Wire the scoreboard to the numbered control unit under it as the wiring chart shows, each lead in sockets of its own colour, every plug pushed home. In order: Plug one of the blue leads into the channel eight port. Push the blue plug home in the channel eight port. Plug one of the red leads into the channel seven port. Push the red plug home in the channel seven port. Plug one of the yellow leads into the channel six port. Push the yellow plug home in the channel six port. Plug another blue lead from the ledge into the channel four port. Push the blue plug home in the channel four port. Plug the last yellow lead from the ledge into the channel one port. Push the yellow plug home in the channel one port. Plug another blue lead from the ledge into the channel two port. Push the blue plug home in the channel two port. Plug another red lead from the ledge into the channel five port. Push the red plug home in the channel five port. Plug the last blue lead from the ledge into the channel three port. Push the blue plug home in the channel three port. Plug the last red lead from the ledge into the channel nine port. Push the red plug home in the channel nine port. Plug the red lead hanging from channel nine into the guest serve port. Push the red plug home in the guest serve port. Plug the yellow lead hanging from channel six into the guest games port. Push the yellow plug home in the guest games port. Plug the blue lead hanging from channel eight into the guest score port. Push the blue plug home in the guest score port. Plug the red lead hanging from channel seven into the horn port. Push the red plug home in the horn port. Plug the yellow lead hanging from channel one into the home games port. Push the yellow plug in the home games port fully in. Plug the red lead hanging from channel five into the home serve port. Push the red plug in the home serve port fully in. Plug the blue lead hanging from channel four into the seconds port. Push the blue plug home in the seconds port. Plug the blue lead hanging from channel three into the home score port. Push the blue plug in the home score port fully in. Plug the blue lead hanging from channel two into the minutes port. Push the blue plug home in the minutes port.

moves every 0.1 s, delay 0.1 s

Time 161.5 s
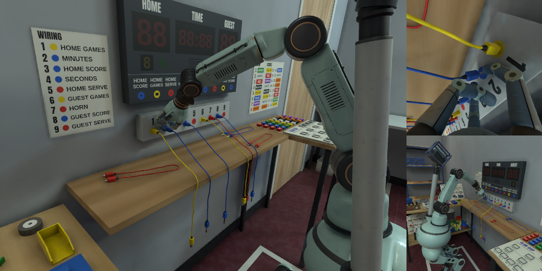C519 R468573471464579550454439564038t500528602i523513647m477513647e566489415

hold
hold
hold
hold
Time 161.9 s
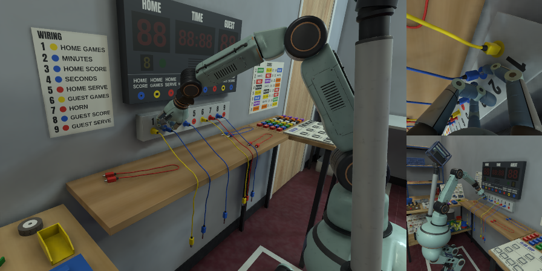C519 R468573471464579550454439564038t500528602i523513647m477513647e566489415

hold
R503500498498498499500
R506501496496494497500
R511501494494490495500
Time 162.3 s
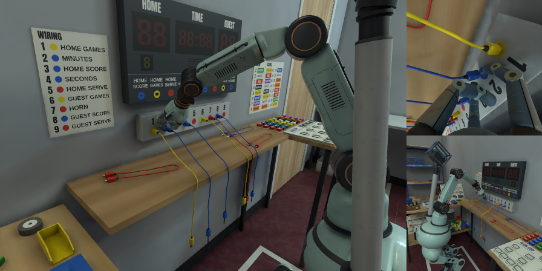C519 R469573470464580547452440564038t500528602i523513647m477513647e566489415

R513502492493488493500
R511501492494489494500
R507501494496492496500
R504501497497496498500
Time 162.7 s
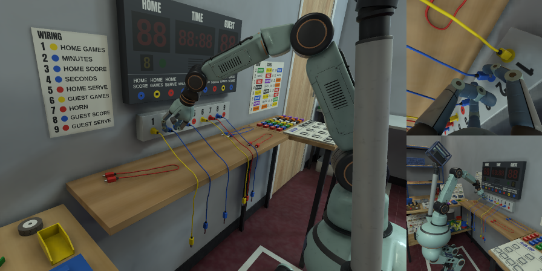C519 R473574467464586535438450560038t500528602i523513647m477513647e570487415

hold
hold
hold
hold
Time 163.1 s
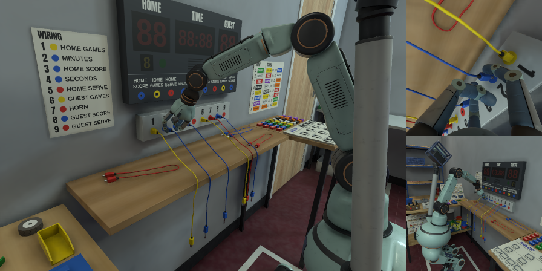C519 R474574466464587532436452560038t500528602i523513647m477513647e571487415

hold
Ri497498500m503499500
Ri494496501m507497501
Ri494496501
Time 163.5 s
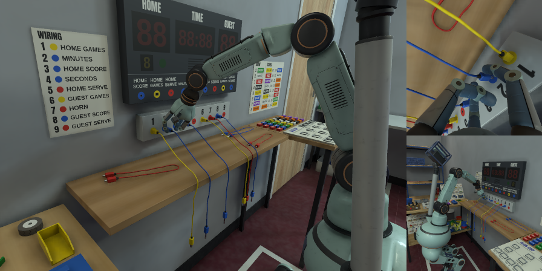C519 R474574466464588532436452560036t500528602i522512647m478512647e571487415

Ri493496501m506496501
Ri492496500m508495500
Ri491495499m508495499
Ri491495497m510494497
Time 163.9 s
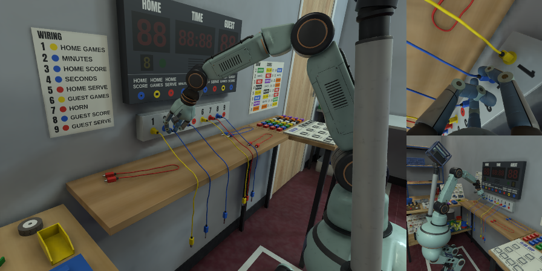C519 R474574466464588532436452560024t500528602i513508648m486508648e571487415

hold
Ri492496496m506496497
Ri488494495m509495496
Ri488495495m512495495
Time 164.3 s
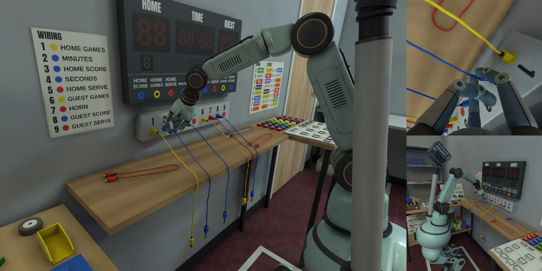C519 R474574467464587532436452560017t500528602i509505647m491504647e571487415

Rt500500499i487495494m513495494
Ri485495491m515496492
Ri484496491m516496491
R500500500
R497500503
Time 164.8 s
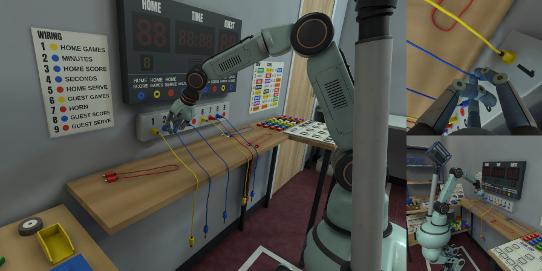C519 R474574467464587532436451560015t500528601i508503647m492503647e571487415

R493501507
R490500510
R488499511t500499498i494506499m505506499
R487499512i493510500m506510500
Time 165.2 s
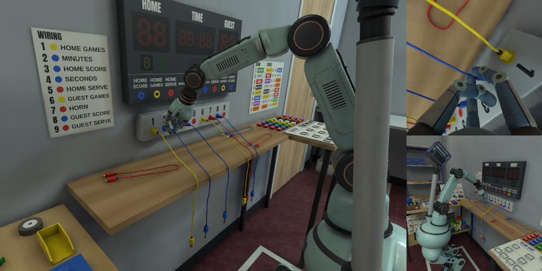C519 R472574468464588532436452560015t500528601i509496645m492497645e568488416

R487500512i494510501m504512502
R490500509i495511501m503512502
Rt500500501i495511502m502512503
Ri496511503m501513504
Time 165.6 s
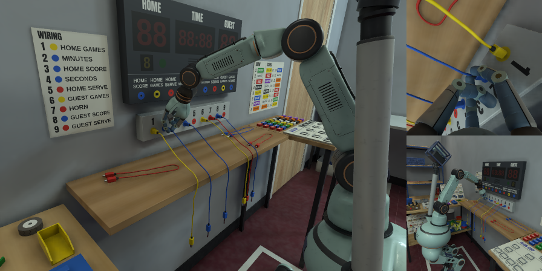C519 R469573471465588532435453560016t500527599i509494644m492495644e566490418

hold
R494501506
hold
hold
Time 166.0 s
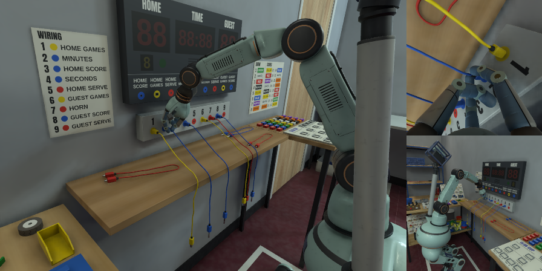C519 R469573471465588532436452560017t500527601i509494645m491494644e565490418

hold
Rt500500498i506504500m493504500
Rt500500499
Ri506505500
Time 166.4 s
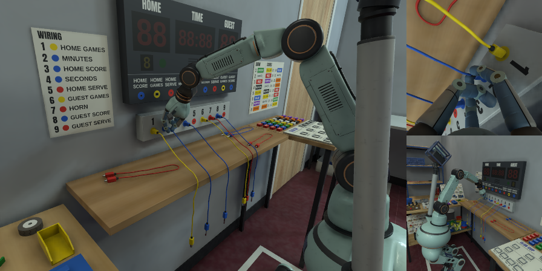C519 R469573471465588532436452560018t500527600i510493644m491494644e565490418

Rt500500501i504509500m495507500
Ri501513501m494505500
Rt500501502i503515503m491505502
Rt500501502i505516504m490505502
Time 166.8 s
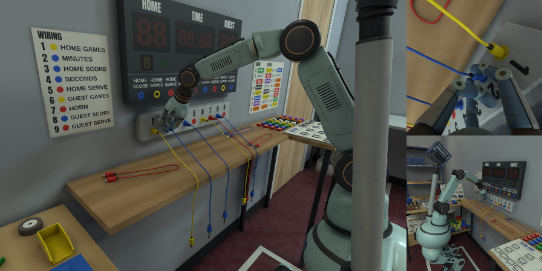C519 R468574472464588532436452560024t500528600i515495641m483500643e565490418

Ri511514505m493503502
Rt500499498i515508505
Ri510502503m500503501
Ri501499500m502506501
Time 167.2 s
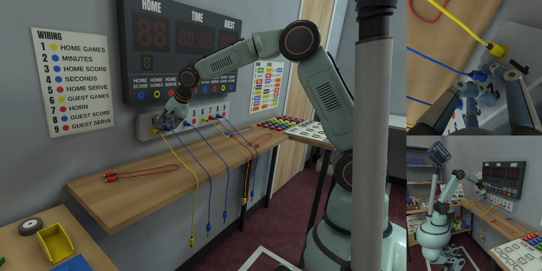C519 R467574473464588532436452560039t500528601i525512647m474504646e565491418

Ri496498498
Ri495500498m501505500
Rt500501501m501503500
Ri498502500m500503500
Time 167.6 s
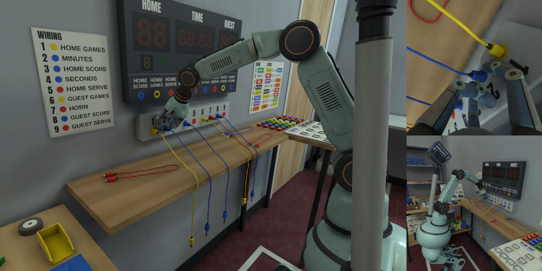C519 R467574473464588532436452560038t500527599i525511647m476510647e565491418

Rt500501502m500502500
Rt500500502
Rt500500502
R500499500
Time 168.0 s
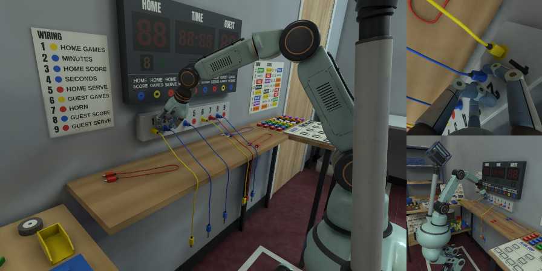C519 R467574473464588532436452560038t500528601i523513647m477513647e565491418

R501496499500499500500
R501492496500498499500
R501488488499494499500
R499485479498489499500
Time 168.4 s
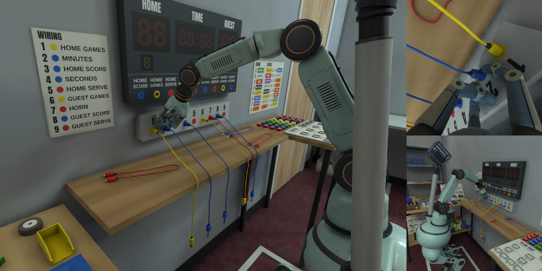C519 R468572472464588532435452559038t500528603i523513647m477513647e566490418

R495483468498483498500
R490485459497477498500
R484491453497472499500
R478498452497469501500
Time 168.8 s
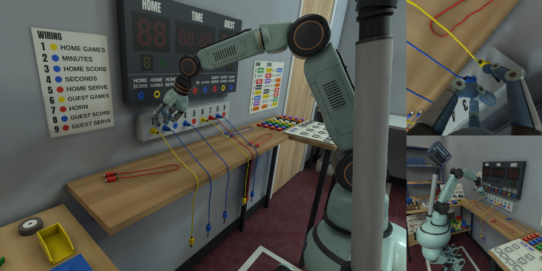C519 R465565458459589520421455542038t500528603i523513647m477513647e569488415

R473508453498469502500
R469516456498469504500
R466524460498471506500
R465531466499473508500
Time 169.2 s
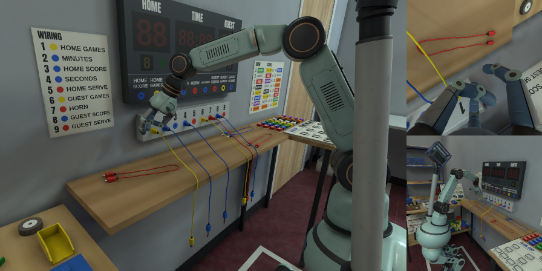C519 R453568438453588497412453505038t500528603i523513647m477513647e563490414

R466539470500475508500
R469542475500479508500
R475541481500484507500
R482535488500489506500
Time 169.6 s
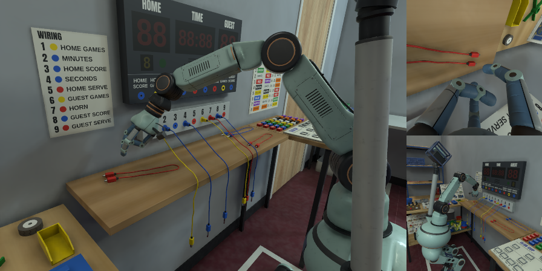C519 R439582424448583479421444474038t500528603i523513647m477513647e550500416

R490526494500494504500
R495518497500497502500
R498508499
R500503500
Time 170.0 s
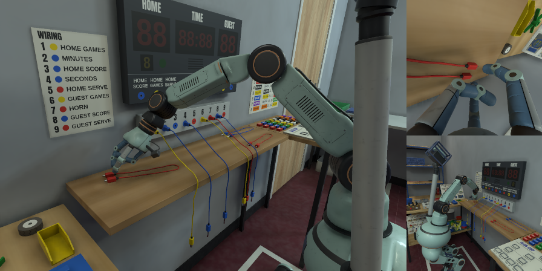C519 R434594421446580474428440465038t500528603i523513647m477513647e543507417

hold
hold
R497506500500498500500
R494512500500496500500
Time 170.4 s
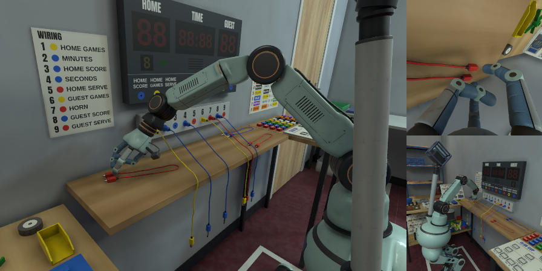C519 R434595421446580474428440465038t500528603i523513647m477513647e543507417

R493517500500496500500
R495518500500497501500
R497514500500498501500
R499510500
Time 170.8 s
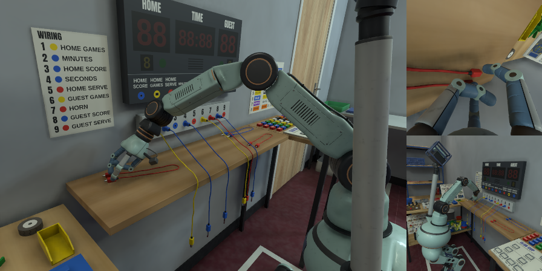C519 R431601421447580471430440462038t500528603i523513647m477513647e539512419

hold
hold
hold
Ri492496500m508496500
Ri491495499m509495499
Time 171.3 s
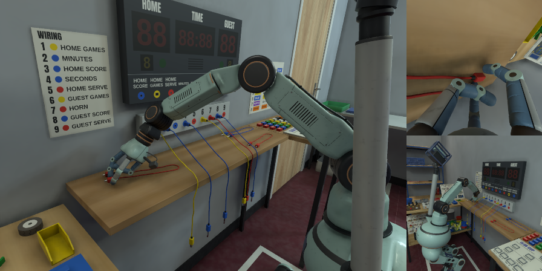C519 R431604421447580471430440461038t500528603i523513647m477513647e538513419

Ri490495498m510495498
Ri490494497m510494497
Ri490493497m510494497
Ri490493496m510494496
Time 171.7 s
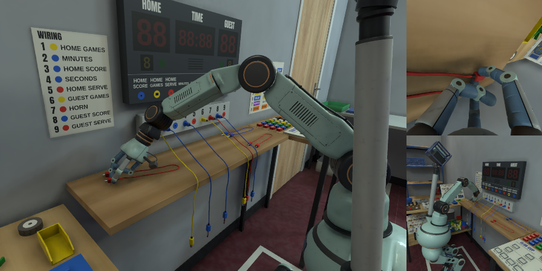C519 R431603421447580471430440461025t500528603i514509646m486508646e538513419

Ri489493495m511494495
hold
hold
R502498500m510496496
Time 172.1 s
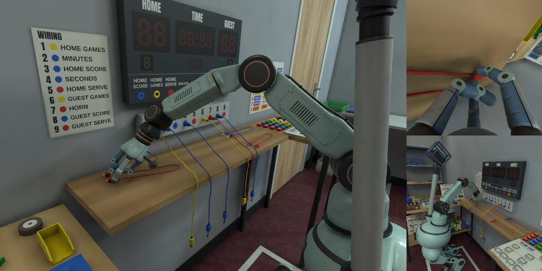C519 R431603421447580471431439461022t500528603i513506646m487506646e538513419

R504491500500500500500
R509480500499500502500i490498496m510499496
R515470500498500505500
R523461501496501507500
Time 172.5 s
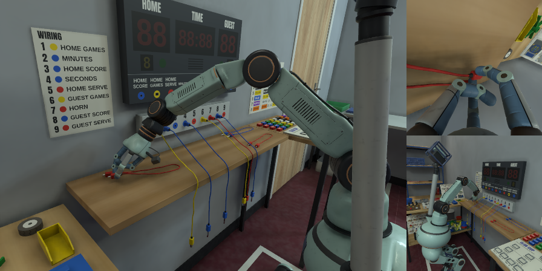C519 R434597421445578470432438462021t500528603i513503646m487503646e541509419

R530454501494501509500
R533447501493501511500
R531443501493501512500
R525441502492501513500
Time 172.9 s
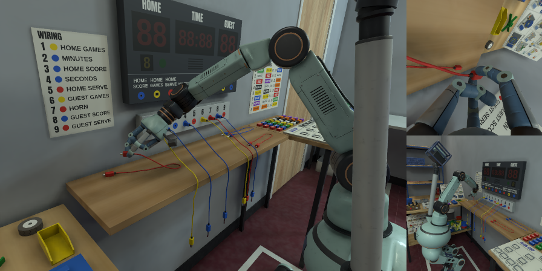C519 R446576421434566466441425469021t500528603i513504646m487504646e557495417

R518439502492500514500
R511437502492500514500
R506435502492501514500
R504435501492501515500
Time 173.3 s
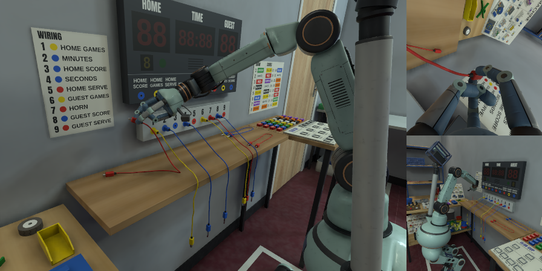C519 R452548421421547461458412479021t500528603i513504646m487504646e574485414

R503435502492501515500
R503434502492501515500
R503438501493501514500
R503440502493501514500
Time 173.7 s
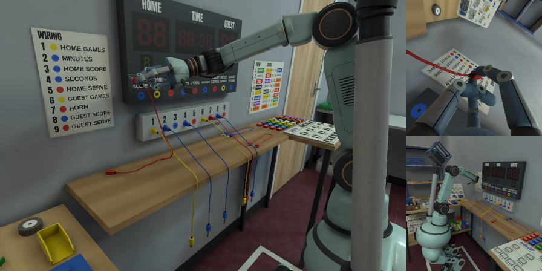C519 R454520422412524459478403489021t500528603i513504646m487504646e583481411

R503446502493501513500
R503454501494501511500
R502460501496501509500
R502465501496501508500
